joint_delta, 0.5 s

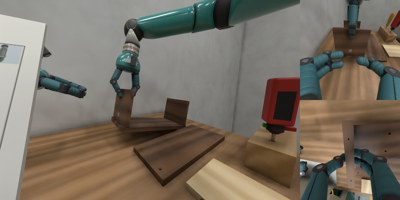R joints 126 72 -94 96 116 -74 138, 533 -181 174, 0 20 -98, -1 -98 -20, 9, tips 0 -13 145, 12 13 146, -12 13 147. L joints 135 51 -126 95 -138 -34 -34, 536 -61 183, 2 -92 -40, -100 -1 -1, 26, tips 0 22 130, 12 -21 131, -12 -21 131. Torso joints 401. Base. Camera 175 -52 208, 82 -56 -14, -57 -83 0

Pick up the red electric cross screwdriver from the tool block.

R506404454501423500593491t500533479i500472485m500470484 L503513491503487480498501t500500500i500499500m500500500 B500500500
